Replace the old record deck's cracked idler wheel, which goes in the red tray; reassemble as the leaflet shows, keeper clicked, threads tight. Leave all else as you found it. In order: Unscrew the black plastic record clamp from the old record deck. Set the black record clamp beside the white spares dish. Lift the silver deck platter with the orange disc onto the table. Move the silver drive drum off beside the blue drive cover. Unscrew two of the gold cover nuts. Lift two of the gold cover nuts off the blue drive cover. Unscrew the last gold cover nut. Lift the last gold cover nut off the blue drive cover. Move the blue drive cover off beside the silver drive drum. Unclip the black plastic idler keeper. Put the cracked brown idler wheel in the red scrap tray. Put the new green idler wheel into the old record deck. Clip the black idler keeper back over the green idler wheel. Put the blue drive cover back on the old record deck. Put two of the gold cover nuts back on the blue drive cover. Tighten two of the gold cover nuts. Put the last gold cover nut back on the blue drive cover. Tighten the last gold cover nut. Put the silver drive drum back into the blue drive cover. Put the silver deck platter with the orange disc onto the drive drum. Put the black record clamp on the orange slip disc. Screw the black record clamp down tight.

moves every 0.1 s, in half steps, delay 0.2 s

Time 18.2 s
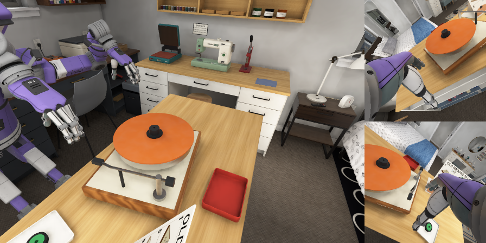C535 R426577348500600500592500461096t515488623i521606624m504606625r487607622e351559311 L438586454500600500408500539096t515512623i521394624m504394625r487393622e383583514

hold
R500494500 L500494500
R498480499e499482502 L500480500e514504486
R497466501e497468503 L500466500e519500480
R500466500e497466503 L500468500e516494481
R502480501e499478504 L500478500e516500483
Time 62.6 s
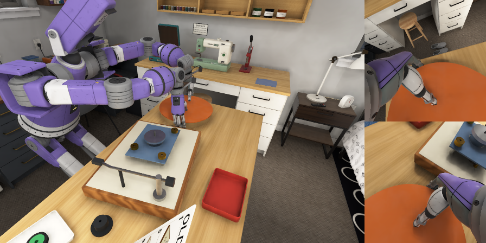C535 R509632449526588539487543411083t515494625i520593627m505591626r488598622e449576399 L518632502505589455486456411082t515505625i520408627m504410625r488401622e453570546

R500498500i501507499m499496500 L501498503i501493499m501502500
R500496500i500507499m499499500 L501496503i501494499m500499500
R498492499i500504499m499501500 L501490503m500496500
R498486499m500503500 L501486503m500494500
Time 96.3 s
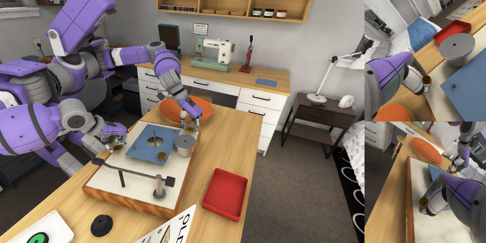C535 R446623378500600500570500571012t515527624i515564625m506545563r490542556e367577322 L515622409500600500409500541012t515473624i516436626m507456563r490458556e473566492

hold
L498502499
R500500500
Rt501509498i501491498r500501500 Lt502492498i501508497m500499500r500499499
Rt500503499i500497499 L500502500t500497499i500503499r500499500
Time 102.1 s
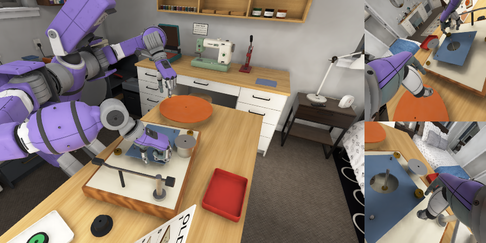C535 R484615359500600500598500518032t515514624i515579625m506543574r490540566e391574325 L486594441500600500435500576028t515483624i515423625m507457574r490460566e459556534

R503500536502498501500
R493500534i502495500
R478500528i503492500 L499500502
R467500519i503489500
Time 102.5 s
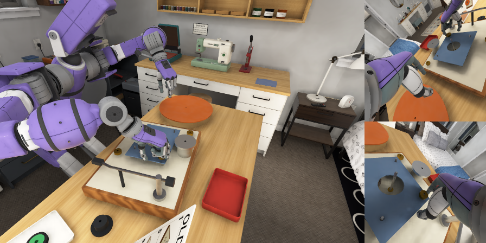C535 R484615364500600500598500517035t515514624i513586625m506543574r490540566e393573325 L487594441500600500435500576028t515483624i515423625m507457574r490460566e459556533

R455500499i502486500
R453502479i500486499
R480500453i499492499
R514500445i499502500
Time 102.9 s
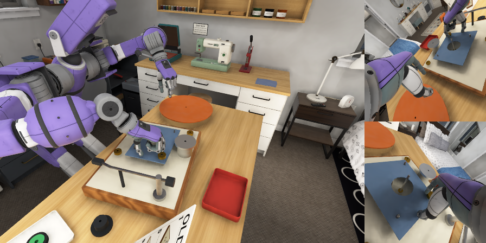C535 R476615366500600500598500518031t515514624i517577625m506543574r490540566e386573324 L487594441500600500435500576028t515483624i515423625m507457574r490460566e459556534

R539500468i499506501
R547500502
R537500526
R521500532i500502500
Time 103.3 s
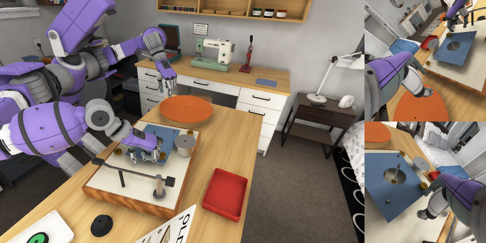C535 R480615359500600500598500518031t515515624i515577625m506543574r490540566e389574324 L487594441500600500435500576028t515483624i515423625m507457574r490460566e459556533

R505500536i501504500e514492503
R491500537i502500500
R476500531i503495500
R466500521i503491500
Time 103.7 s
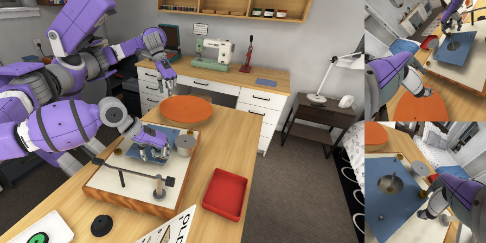C535 R484615364500600500598500517035t515515624i513586625m506543574r490540566e393572325 L487594441500600500435500576028t515483624i515423625m507457574r490460566e459556533

R454502501i502489500
R453502479i501488500
R478500452i499490500
R511500442i499498500
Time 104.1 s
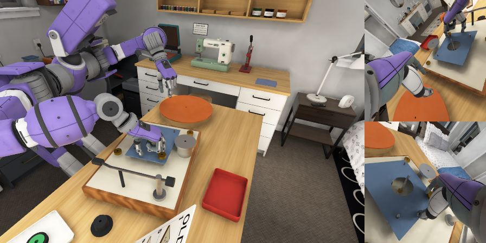C535 R476615367500600500598500519032t515514624i517580625m506543574r490540566e386573324 L487594441500600500435500576028t515483624i515423625m507457574r490460566e459556534

R537500467i499503500
R546500503
R537500526i499503500
R521500534i500503500e529490508
